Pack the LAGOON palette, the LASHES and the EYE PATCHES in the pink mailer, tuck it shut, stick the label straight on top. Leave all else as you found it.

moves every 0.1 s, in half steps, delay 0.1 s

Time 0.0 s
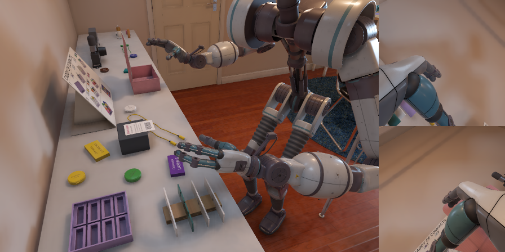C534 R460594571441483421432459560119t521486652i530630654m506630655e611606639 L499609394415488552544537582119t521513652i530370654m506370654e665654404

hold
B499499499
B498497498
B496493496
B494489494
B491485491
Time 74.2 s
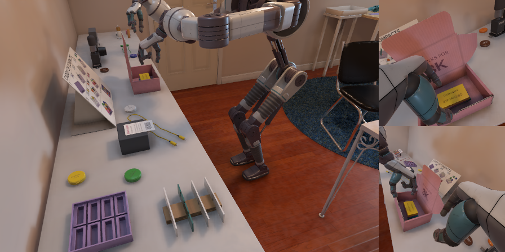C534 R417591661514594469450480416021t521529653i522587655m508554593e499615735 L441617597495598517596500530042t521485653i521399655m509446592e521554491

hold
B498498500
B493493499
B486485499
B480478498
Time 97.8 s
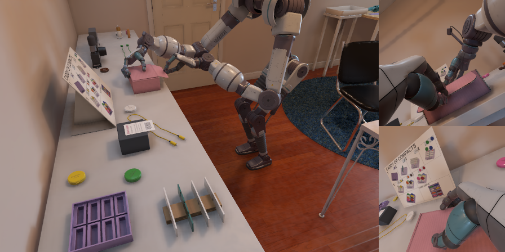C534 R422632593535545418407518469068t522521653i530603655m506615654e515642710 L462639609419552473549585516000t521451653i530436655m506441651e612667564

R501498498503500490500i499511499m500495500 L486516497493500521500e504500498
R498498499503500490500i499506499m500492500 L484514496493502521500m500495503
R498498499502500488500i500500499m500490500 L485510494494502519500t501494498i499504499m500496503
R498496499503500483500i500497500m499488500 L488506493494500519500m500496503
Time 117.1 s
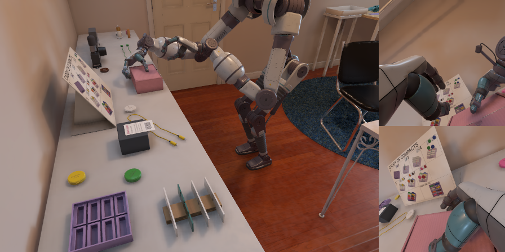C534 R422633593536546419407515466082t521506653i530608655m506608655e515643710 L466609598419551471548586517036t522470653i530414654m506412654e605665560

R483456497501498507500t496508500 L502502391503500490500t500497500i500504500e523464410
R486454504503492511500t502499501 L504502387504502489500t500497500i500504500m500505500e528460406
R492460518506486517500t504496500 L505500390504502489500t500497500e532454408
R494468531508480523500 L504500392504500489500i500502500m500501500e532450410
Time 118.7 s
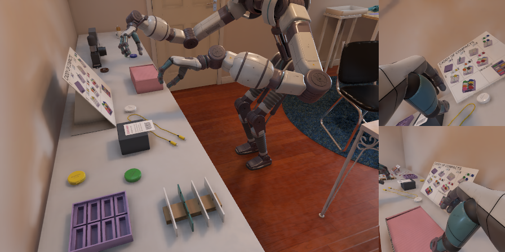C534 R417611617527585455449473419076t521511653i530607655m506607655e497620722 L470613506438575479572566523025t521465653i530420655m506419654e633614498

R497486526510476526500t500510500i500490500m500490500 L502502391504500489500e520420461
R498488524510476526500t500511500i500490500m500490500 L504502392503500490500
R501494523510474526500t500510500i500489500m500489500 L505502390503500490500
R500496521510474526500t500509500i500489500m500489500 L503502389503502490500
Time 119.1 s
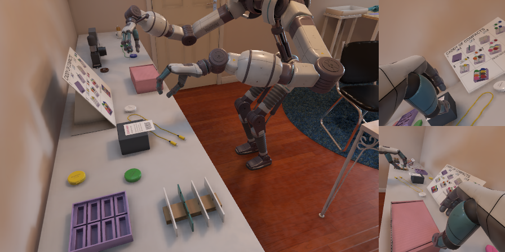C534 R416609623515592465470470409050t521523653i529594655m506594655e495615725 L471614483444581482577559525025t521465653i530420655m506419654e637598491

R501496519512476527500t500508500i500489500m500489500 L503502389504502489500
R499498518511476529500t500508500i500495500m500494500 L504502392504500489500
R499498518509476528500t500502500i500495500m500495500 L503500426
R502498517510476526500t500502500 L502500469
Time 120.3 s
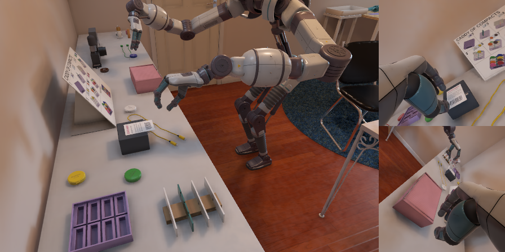C534 R414609635471594481533491406027t521534653i529582654m506581654e493608733 L472614462449585484581553526025t521465653i530420655m506419654e636587487

R500500500502498501500
hold
hold
hold
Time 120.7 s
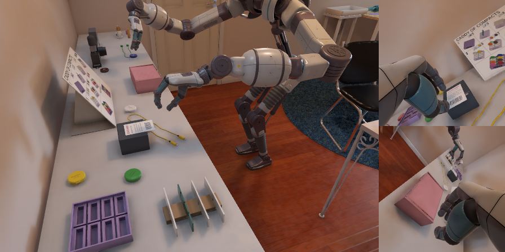C534 R414609635471594481534492406026t522535653i529582654m506581654e493608733 L472614462449585484581553526025t521465653i530420655m506419654e636587487

hold
L501498503
hold
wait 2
L494520499495500513500
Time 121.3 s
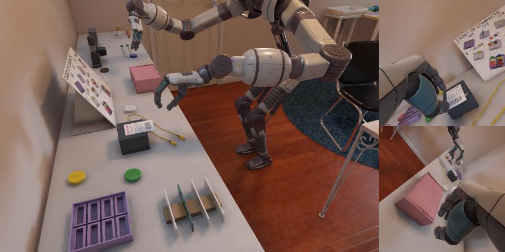C534 R414609635471594481533492406026t522535653i529582654m506581654e493608733 L472614463449585484581553526025t521465653i530420655m506419654e636586487

L489540499491500527500
L490556501490502534500
L489552499490502534500
L489552499490500534500
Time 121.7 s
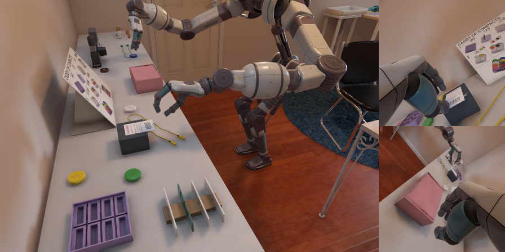C534 R414609635471594481533492406026t522535653i529582654m506581654e493608733 L470622462433571480568570521025t521465653i530419655m506419654e637606494

L490552497489498535500
L489552496488498533500
L483548493491498527500
L473532491495498518500
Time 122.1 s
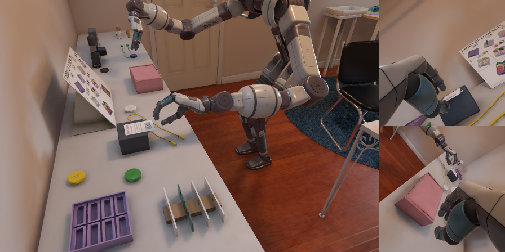C534 R414609635471594481533492406026t522535653i529582654m506581654e493608733 L467631461419553475551585516025t521465653i530419655m506419654e632632511

L464520491
L466506490498500503500
L474502492
L487500495
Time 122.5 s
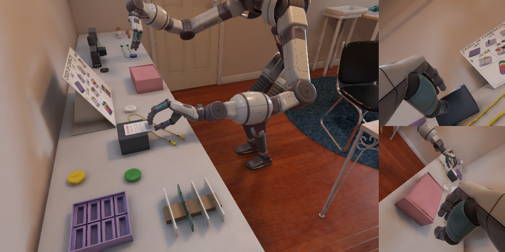C534 R414609635471594481533492406026t522535653i529582654m506581654e493608733 L460634459417550474548587515025t521465653i530419655m506419654e624635514

hold
hold
Lt500498500i500501500m500501500
Lt500494500i500505500m500505500
hold
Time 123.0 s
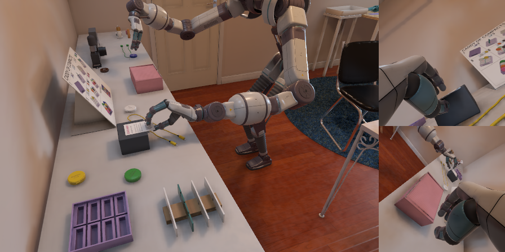C534 R414609635471594481533492406026t522535653i529582654m506581654e493608733 L459634459417550474548587515023t522464653i530420655m506420654e624635513

Lt500495500i500505500m500505500
Lt500495500i500505500m500505500
Lt500495500i500505500m500505500
Lt500495500i500505500m500505500
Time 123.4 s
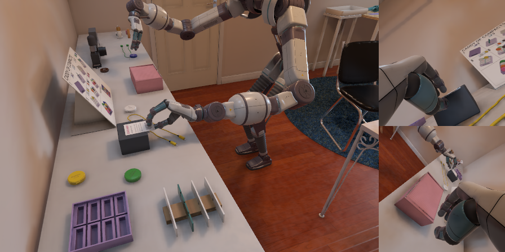C534 R414609635471594481533492406026t522535653i529582654m506581654e493608733 L459634459417550474548587515009t522457653i530427655m506427654e624635513

Lt500495500i500505500m500505500
Lt500495500i500506500m500505500
Li500502500m500502500
Lt500495498i500503498m500501499
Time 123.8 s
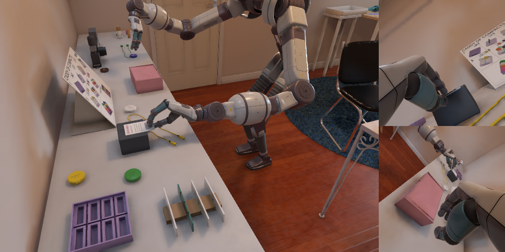C534 R414609635471594481533492406026t522535653i529582654m506581654e493608733 L459633459417550474548587515001t522453654i530432655m506432655e624635513

Lt501491496i500505497m500502498
Lt501489496i500508497m500504498
hold
hold
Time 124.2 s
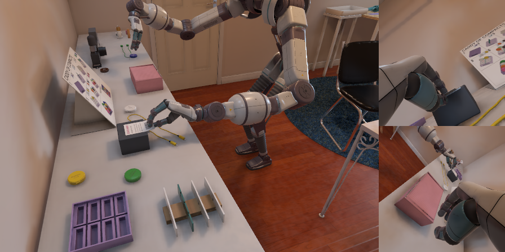C534 R414609635471594481533492406026t522535653i529582654m506581654e493608733 L459633459417550474548587515000t522450653i530432655m506432654e623635513

hold
L499484502m501504498
L499462502
L507438504
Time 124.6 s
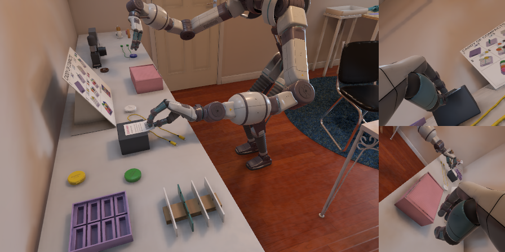C534 R414609635471594481533492406026t522535653i529582654m506581654e493608733 L459631459417550474548587515000t522449653i530433654m506432654e624634512

L518424505
L530410508
L531408518
L513438554
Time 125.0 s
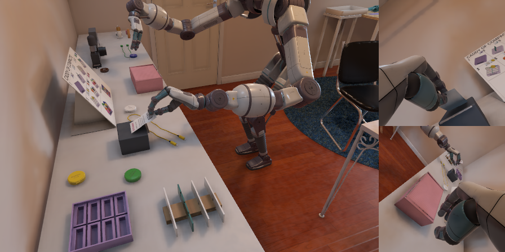C534 R414609635471594481534492406026t522535653i529582654m506581654e493608733 L463615460417550474548587515000t522449653i530433654m506432654e630627507

L493476590
L480498613e481560549
L479496614e477562553
L480494613e473558556
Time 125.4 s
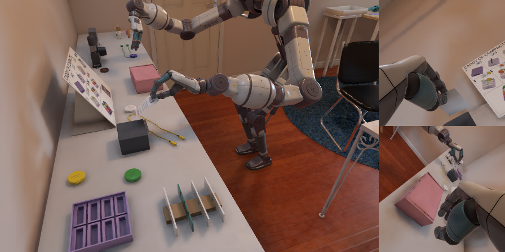C534 R414609635471594481533492406026t522535653i529582654m506581654e493608733 L462609479418550474548587515000t522449653i530433654m506432654e628636515

L483494612e469556558
L482494614e467552559
L482496614500498500500e465552563
L480494613
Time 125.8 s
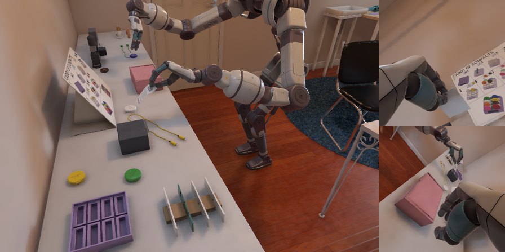C534 R414609635471594481533492406026t522535653i529582654m506581654e493608733 L458608502418550474548587515000t522449653i530433654m506432654e621648527

L480494613i499507497m500505498
L480494613
L482496614
L482496614e458536575
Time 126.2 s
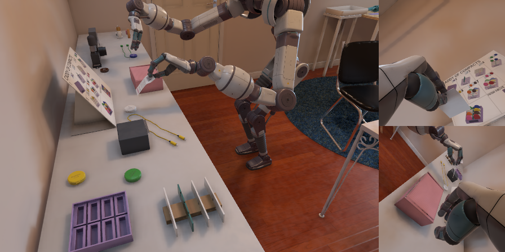C534 R414609635471594481533492406026t522535653i529582654m506581654e493608733 L454607526418550473547587515000t522449653i529433654m506433654e611657543

L482496614e458532578
L480496613e458530582
L480496613e458528587
L480498613500498500500e459526592
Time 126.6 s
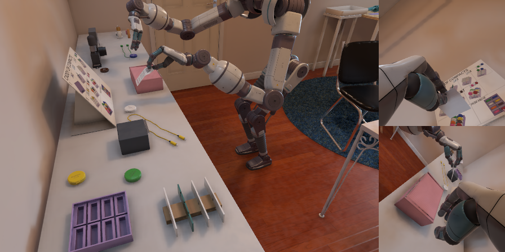C534 R414609635471594481533492406026t522535653i529582654m506581654e493608733 L449606550418550473547587515000t522449653i529433654m506433654e602664560

L482498614e463516573
L482498614e467502534
R500500500 L481502611e465490501
L479506610e460484486
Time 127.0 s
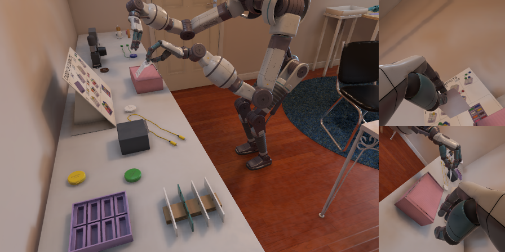C534 R414609635471594481533492406026t522535653i529582654m506581654e493608733 L445605574418550472547587516000t522449653i529433654m506433654e595665569

L479510610500500500500e455484498
L476514611e451482502
L478518605501500498500e448478494
L487510564e463482488
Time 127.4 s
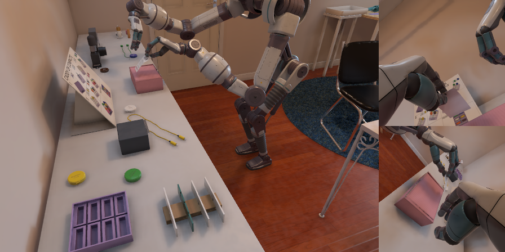C534 R414609635471594481533492406026t522535653i529582654m506581654e493608733 L440607597418550471547587516000t522449653i529433654m506433654e585662569

L496504523500500500500e486492492
hold
L501500498
L499504497
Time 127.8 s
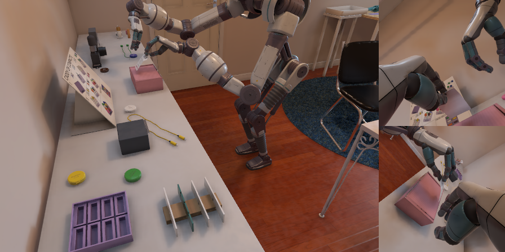C534 R414609635471594481534492406026t522535653i529582654m506581654e493608733 L439608602418550471547587516000t522449653i529433654m506433654e583661568

L501520494500498500500
L504538489500496500500
L507546492
R502502492 L508546498e526510503
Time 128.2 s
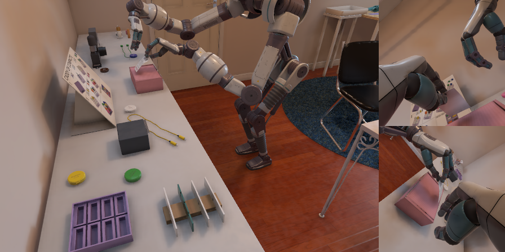C534 R414609635471594481533492406026t522535653i529582654m506581654e493608733 L440614601419550470547587517000t522449653i529433654m506433654e587663569

R505514455504500493500 L510540503e525510500
R508530413508500486500 L513540505e526510503
R508538388510500483500 L512536502e524510507
R511538387510500483500 L511532501e522508506
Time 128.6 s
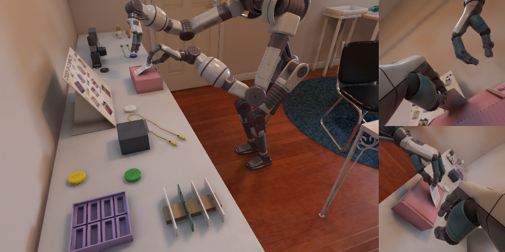C534 R416613624477596484533493406026t522535653i529581654m506581654e490607721 L442622602419550470547587517000t522449653i529433654m506433654e593665570

R515534400509500484500 L511528504e520506505
R520532415507500488500 L510526506e517506503
R528530431506498490500 L507518504e511504501
R532530440505498491500
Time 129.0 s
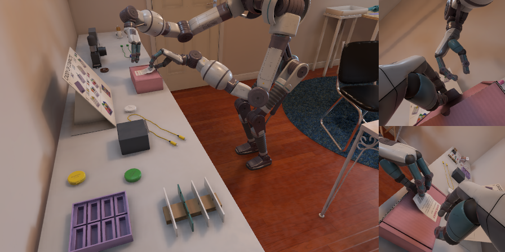C534 R420621604488599491533495406026t522535653i529581654m506581654e488606705 L444628602419550470547587517000t522449653i529433654m506433654e596666571

R528530451504500493500
R527534460503500495500 L500500500
R517532478502500497500
R509530492
